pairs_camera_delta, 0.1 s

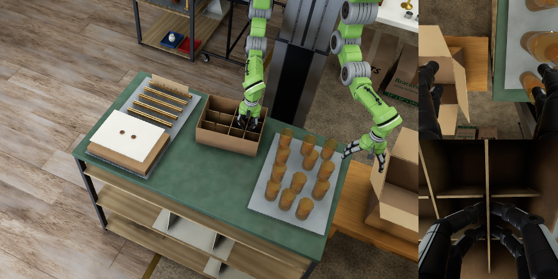R 173 -68 1825, -3 60 80, 96 24 -14, 0, tips 18 -8 146, 18 8 146, -18 7 147, -18 -8 147. L 617 82 1608, -3 61 79, -91 -35 23, 126, tips 18 74 147, 18 -74 147, -18 -74 147, -18 74 147. Base. Camera 1482, 3 -61 -79

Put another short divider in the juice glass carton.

R: position x=+0 y=+4 z=+6 rotation rx=-0.2 ry=+0.0 rz=+0.0 grip=+1 thumb thumb_x=+0 thumb_y=+5 thumb_z=-2 index index_x=+0 index_y=-5 index_z=-2 middle middle_x=+0 middle_y=-8 middle_z=-4 ring ring_x=+0 ring_y=+8 ring_z=-3 | L: position x=+0 y=+0 z=+0 rotation rx=+0.1 ry=+0.0 rz=+0.0 | base forward=+0 left=+0 turn_left=+0.0
